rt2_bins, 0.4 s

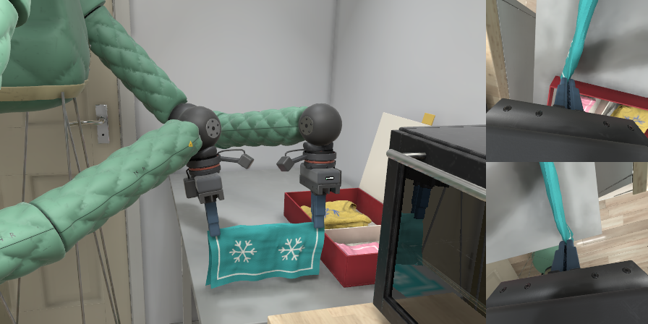R 399 -274 140, 12 -11 -99, -11 -99 10, 2. L 622 -297 140, -1 -10 -100, 10 99 -10, 2. Base. Camera 199 -1071 506, 30 92 -26, 95 -31 1

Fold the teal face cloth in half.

0 128 127 130 127 127 128 247 127 127 130 127 128 129 247 128 128 128
